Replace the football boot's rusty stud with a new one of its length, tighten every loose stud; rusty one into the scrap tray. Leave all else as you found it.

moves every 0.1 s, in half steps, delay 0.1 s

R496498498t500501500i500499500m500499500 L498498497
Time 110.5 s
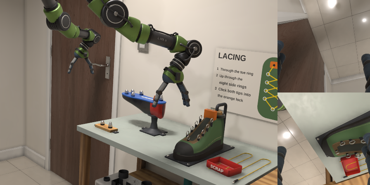C511 R537573589501600500592499539126t500425646i512574647m488574647e473488575 L411574781500600500408500461126t500575645i512426647m488426647e389497712

R503498498502500492500t500509500i500491500m500491500 L503494501504500500500
R512500500505500481500t500512500i500488500m500488500 L509488504511498498500
R518496503509498469500t500511499i500489499m500489499 L520482502519496493500
R518488503511498460500t500510499i500490499m500490499 L530476495526494489500
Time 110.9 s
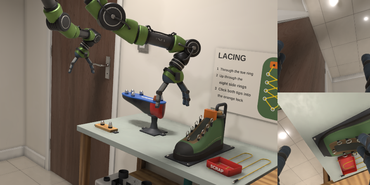C511 R539573589507600502592493539111t500435646i512563647m488563647e471491574 L412573782501600504408502460126t500575645i512426647m488426647e389498712

R510478505512504459500t500511500i500489500m500489500 L544478475531494485500
R498474508513512464500t500512500i500488500m500488500 L555480452533494482500
R487472517516520469500t500512500i500488500m500488500 L558488426530494479500
R480470529519528477500t500512500i500488500m500488500 L555492410524494478500
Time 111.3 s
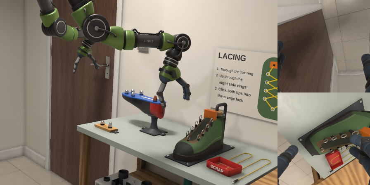C511 R541570591531595508589469534084t500449645i512550647m488550647e457502571 L420569778509597522411518459126t500575645i512426647m488426647e387505700

R476472541521534485500t500512500i500488500m500488500 L547496398518496479500
R472476550522536493500t500512500i500488500m500488500 L540500393513498480500
R469482557523536502500t500512500i500488500m500488500 L531500391509498480500
R468486562522536510500t500512500i500488500m500488500 L523500389506498480500
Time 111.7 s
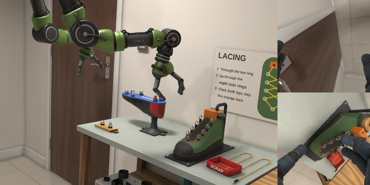C511 R537565598541590512590458511055t500463646i512536647m488536647e447508570 L429569760521592534415534460126t500575645i512426647m488426647e380514682

R468490562519538516500t500512500i500488500m500488500 L515496387503500482500
R469490559517538520500t500505499i500496499m500496499 L509496386501500483500
R470490558515536524500t500517494i500487496m500487496 L503494387499500484500
R472490557511536526500t500503500i500498500m500498500 L496492387497500483500
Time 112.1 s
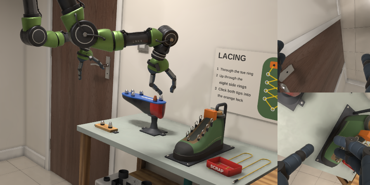C511 R532563610535593513593467485032t500475645i512525646m488525646e446508571 L432568740530588536420544460126t500575645i512426647m488426647e370517667

R472492557508534528500t500514495i500489497m500489497 L490488389495500484500
R473492555502534529500t500495503i500502502m500502502 L485486389493500485500
R477492550496532531500t500507498i500494499m500494499 L479484391493502488500
R481492545492528533500t500493503i500504502m500504502 L476482393493502488500
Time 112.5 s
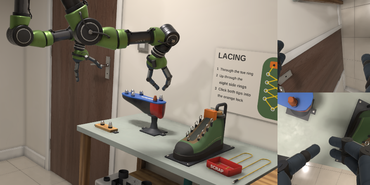C511 R527562620521597510592484464017t500483643i512518645m488518645e450506575 L431566720538586534424550458126t500575645i512426647m488426647e358517655

R482494539490524530500 L473482404491502489500
R483494534491522527500 L474482417492500491500
R486494530491520520500t500497501 L476484435493500493500
R487494525494518513500 L481486451
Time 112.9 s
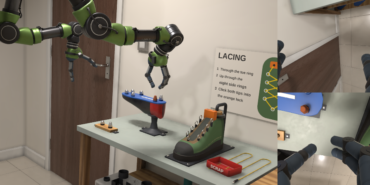C511 R523561627504600502587498450024t500479645i512520646m488520646e457500581 L427563703543585530427553456126t500575645i512426647m488426647e345515647

R488496519497512507500 L487490468496502498500
L492494484
hold
L497500499499500498500
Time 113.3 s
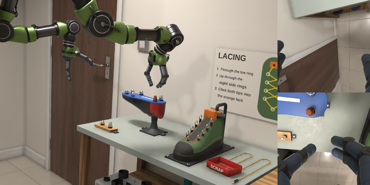C511 R522561630500600500583500444025t500478645i512521646m488521646e459498583 L425561697545585528427553456126t500575645i512426647m488426647e339513645

hold
hold
hold
hold
